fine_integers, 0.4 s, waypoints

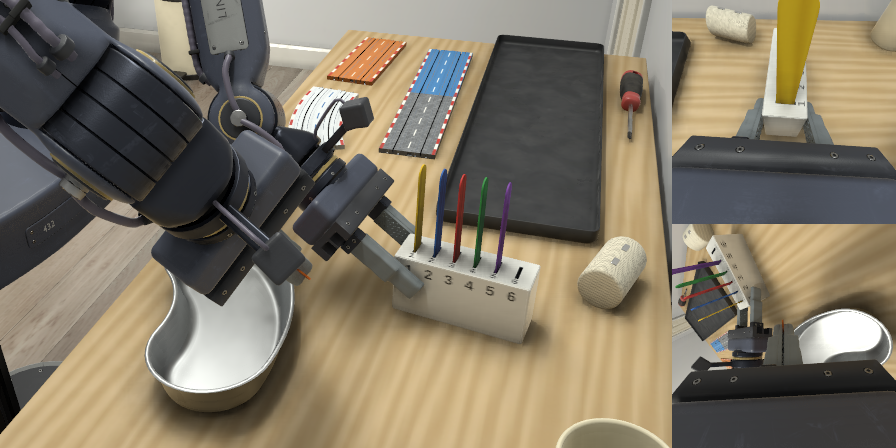R 506 -199 127, 22 57 -79, -42 -68 -61, 0. L 585 -57 41, 82 -12 -56, -14 -99 0, 44. Camera 687 -674 494, -24 80 -54, 96 29 0
50617,-19858,12656,-24029,6330,-974,34,58502,-5671,4076,27141,-1980,14372,4355

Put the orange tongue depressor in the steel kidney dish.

46443,-20481,9799,-22243,11664,1059,41,58496,-5671,4087,27131,-1979,14389,3364
